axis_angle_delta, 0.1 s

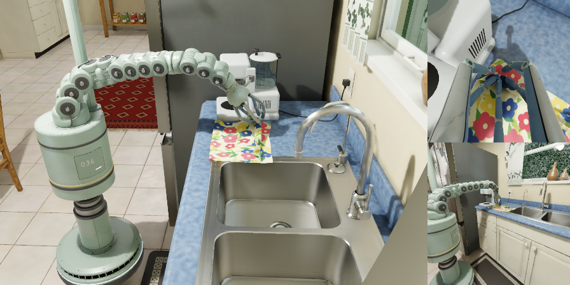R 548 601 977, 19 57 -80, 44 -78 -45, 24, tips 0 -22 191, 21 -7 192, 13 18 191, -5 7 192, -10 -3 191. Camera 1551 -505 1707, -66 56 -49, 66 75 -2

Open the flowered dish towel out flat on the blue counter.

position: -2.0 0.1 -1.2; rotation: -0.64 0.60 -0.47 1.2; gripper: 0.9; thumb: 0.0 0.0 0.0; index: 0.0 0.0 0.0; middle: 0.0 0.0 0.0; ring: 0.6 -0.9 -0.5; little: 1.2 0.4 -0.4
